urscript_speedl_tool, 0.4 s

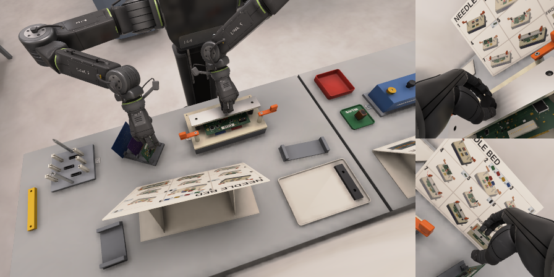R -217 604 323, 1 100 0, 30 0 -95, 36, tips 13 15 105, 20 64 105, 6 64 105, -9 34 55, -18 33 50. L 19 651 466, 0 100 -3, -42 3 91, 18, tips 12 -23 104, 20 -53 106, 5 -54 106, -9 -36 47, -18 -35 43. Base. Camera 794, -6 89 46, 100 7 0

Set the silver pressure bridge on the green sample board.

speedl(in_tool([0.000, 0.000, 0.000, 0.00, 0.00, 0.00]), a=5) # right
rq_move(141) # right
set_thumb([0.000, 0.000, 0.000]) # right
set_index([0.000, 0.000, 0.000]) # right
set_middle([0.000, 0.000, 0.000]) # right
set_ring([0.000, 0.000, 0.000]) # right
set_little([0.000, 0.000, 0.000]) # right
speedl(in_tool([0.000, 0.001, 0.036, 0.00, 0.00, 0.00]), a=5) # left
rq_move(245) # left
set_thumb([-0.002, 0.002, 0.002]) # left
set_index([0.000, 0.000, 0.000]) # left
set_middle([0.000, 0.000, 0.000]) # left
set_ring([0.000, 0.000, 0.000]) # left
set_little([0.000, 0.000, 0.000]) # left
set_base([0.000, 0.000, 0.000])
